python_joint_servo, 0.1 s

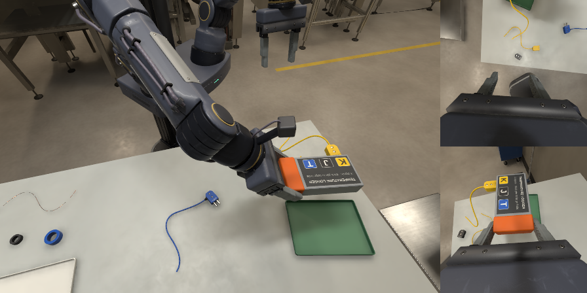R joints 13 39 -7 66 34 52 98, 671 -294 189, 52 49 -70, 69 -73 0, 79. L joints -9 39 46 80 134 -76 24, 485 -35 266, 22 -14 -97, -58 -82 -2, 68. Torso joints 475. Camera 705 -552 575, -40 47 -79, 78 63 -2
right.servo_j([0.228, 0.680, -0.115, 1.157, 0.586, 0.902, 1.703])
right.gripper.move(0.079)
left.servo_j([-0.156, 0.672, 0.794, 1.403, 2.346, -1.324, 0.413])
left.gripper.move(0.068)
torso.move(0.475)

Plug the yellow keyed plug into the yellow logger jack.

right.servo_j([0.217, 0.793, -0.125, 1.036, 0.598, 0.863, 1.752])
right.gripper.move(0.069)
left.servo_j([-0.102, 0.620, 0.811, 1.466, 2.372, -1.309, 0.396])
